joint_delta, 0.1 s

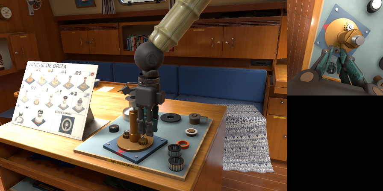R joints 130 7 24 98 -39 -39 37, 782 -72 96, 7 1 -100, 7 -100 0, 22. Torso joints 666. Base. Camera 446 522 435, 48 -82 -32, -87 -49 -5

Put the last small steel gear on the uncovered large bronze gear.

R489497497493499506499494 B500500500
